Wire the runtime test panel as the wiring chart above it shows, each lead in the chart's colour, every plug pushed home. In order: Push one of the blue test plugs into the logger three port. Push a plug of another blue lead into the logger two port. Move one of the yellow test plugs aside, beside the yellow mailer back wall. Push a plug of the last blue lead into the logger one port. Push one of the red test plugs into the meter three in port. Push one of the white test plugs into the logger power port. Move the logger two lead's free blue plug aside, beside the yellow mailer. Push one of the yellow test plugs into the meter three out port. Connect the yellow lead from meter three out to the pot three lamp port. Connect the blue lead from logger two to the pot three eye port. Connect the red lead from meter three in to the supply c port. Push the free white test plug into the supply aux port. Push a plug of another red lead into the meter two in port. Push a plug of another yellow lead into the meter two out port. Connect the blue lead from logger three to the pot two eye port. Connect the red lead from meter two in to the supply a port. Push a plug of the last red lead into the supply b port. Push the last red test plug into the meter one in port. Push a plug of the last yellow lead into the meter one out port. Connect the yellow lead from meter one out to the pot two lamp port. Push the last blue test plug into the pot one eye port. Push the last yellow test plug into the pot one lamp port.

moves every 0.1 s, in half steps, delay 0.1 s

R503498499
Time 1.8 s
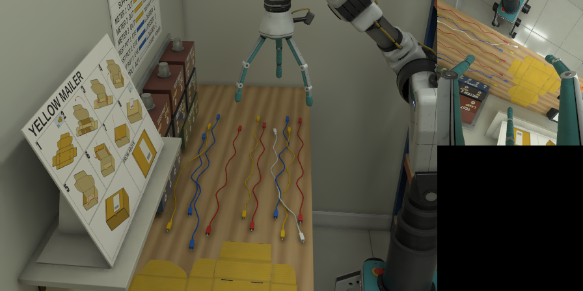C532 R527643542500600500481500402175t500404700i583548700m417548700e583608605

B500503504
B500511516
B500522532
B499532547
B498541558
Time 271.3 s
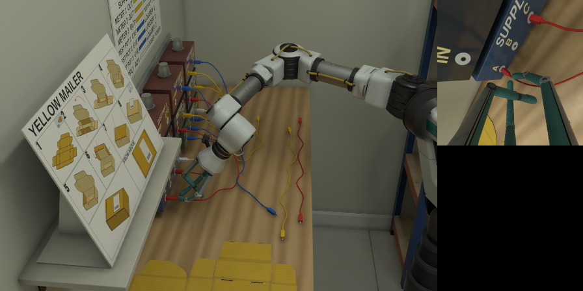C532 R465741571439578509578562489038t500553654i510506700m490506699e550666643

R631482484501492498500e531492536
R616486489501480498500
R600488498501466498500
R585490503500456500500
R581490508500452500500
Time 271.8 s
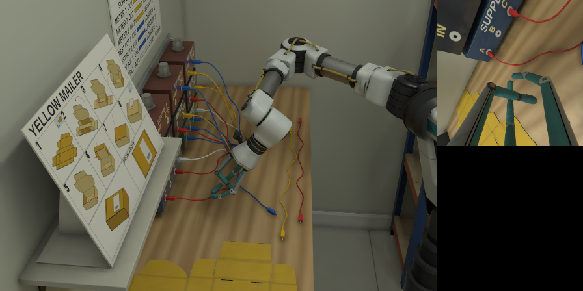C532 R490738568438578498578562502038t500553654i510506700m490506699e560666653

R578490509500450500500
R577488511501450498500
R577488513501450498500
R578488515500450500500
R575490516500450500500
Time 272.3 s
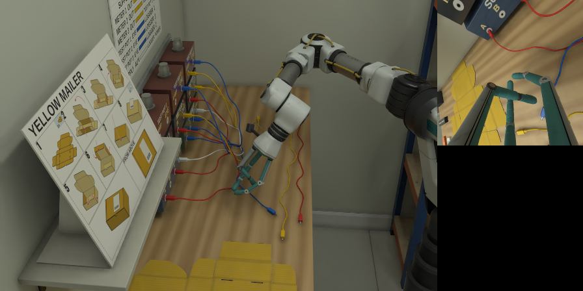C532 R505736569442579479574562527038t500553654i510506700m490506699e580669668

R576492519500450500500
R574496518500450500500
R574498520498450499500
R573500518498450499500e611524528
R573502518500450500500e602524525
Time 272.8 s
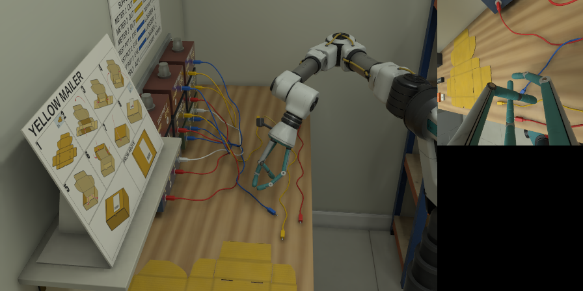C532 R521736572453579460560562552038t500553654i510506700m490506699e603674678

R571506517500448500500e592522519
R571508517500448500500e583518513
R571510517498448499500e574514508
R571514517500450500500e566512507
R571516517500450500500e557510503
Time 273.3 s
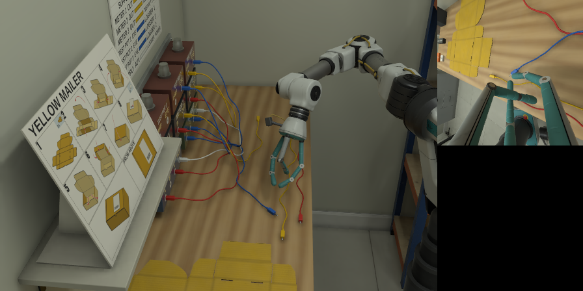C532 R537738576471579446537561570038t500553654i510506700m490506699e620678680

R570518514500450500500e546510503
R570516514500456500500e545510500
R566516513500462500500
R550510509500474500500
R533506504
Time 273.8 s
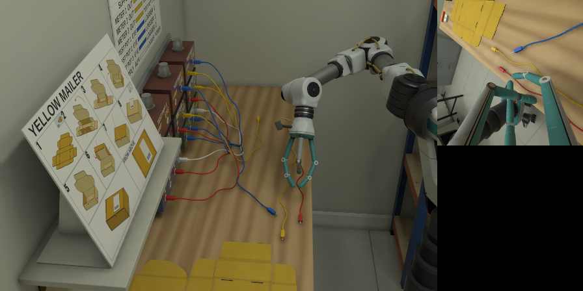C532 R554742579490579439512562578038t500553654i510506700m490506699e628679680

hold
hold
hold
hold
R493516467500498500500
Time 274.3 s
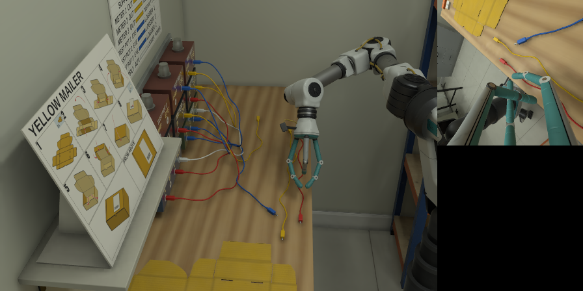C532 R555742579492579439510562578038t500553654i510506700m490506699e629679680

R487536435
R479552410501496498500
R480556408
R488552431500498500500
R494546459
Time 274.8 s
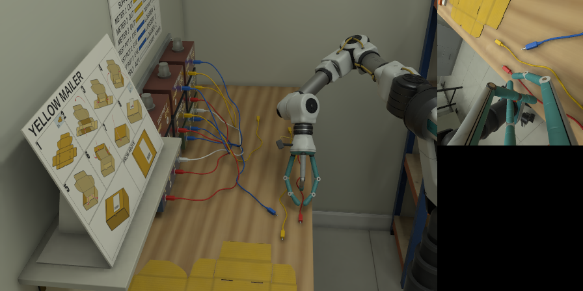C532 R552753563494579439509561578038t500553654i510506700m490506699e607676678

R500534483
R500518494
hold
Ri501504502m499504502
R503504497i502507503m499506503
Ri503509504m499509504
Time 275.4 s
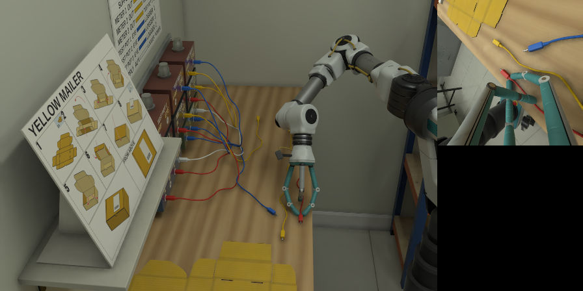C532 R551756562493579439509562578035t500553654i508503698m491503699e604676678

Ri505512504m498511504
Ri505514504m497514504
Ri482496493m518497493
Rm519496493
Rm518496493
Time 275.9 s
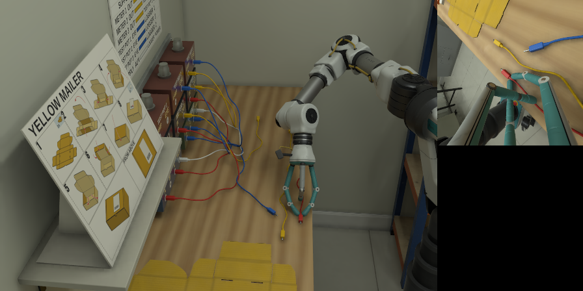C532 R551756562493579439509562578033t500553654i507503699m493503699e604676678

Ri485500495m515500495
Ri486501496m515502496
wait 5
R503480497
R501456498500502500500
R498432499500514500500
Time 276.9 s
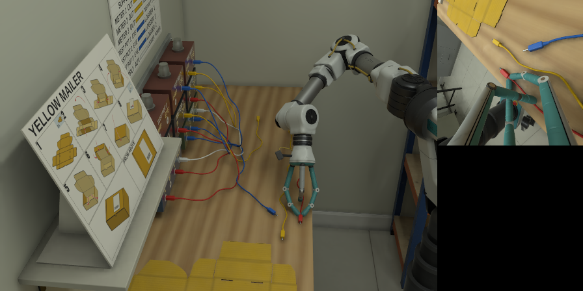C532 R551754562493579439509562578033t500553654i507504699m494503699e605676678

R495422502500526500500e546504507
R482426508500538500500e544508509
R465438512500544500500e534506507
R452452518500548500500i485498495m516499495e520502504
R444464521502550501500i484497494m516498494e509502499
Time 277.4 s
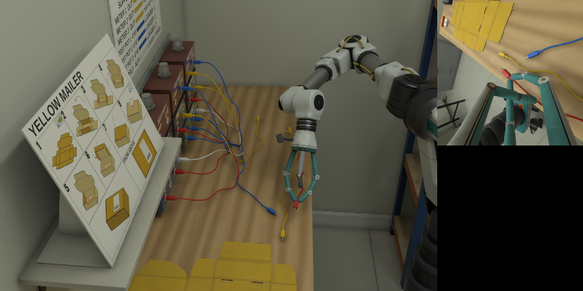C532 R545740565478579442529562573033t500553654i507504699m494504699e611677679

R439472524502550501500m517498494
R436478522502550501500i483497493m517497493
R433484523500550500500
R433486523499550502500
R436490522499550502500
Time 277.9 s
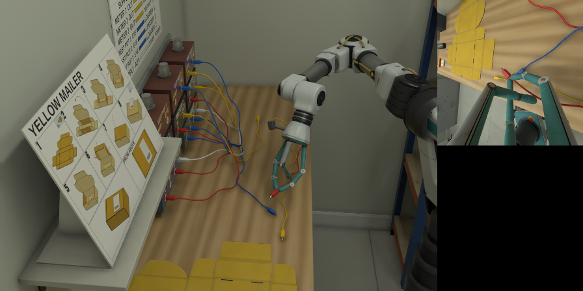C532 R530736571459579454553561558032t500553654i507504699m494503699e607676678

R436494522502550501500
R434498521502550501500
R432500521502550501500
R432504521502550501500
R434508521500550500500
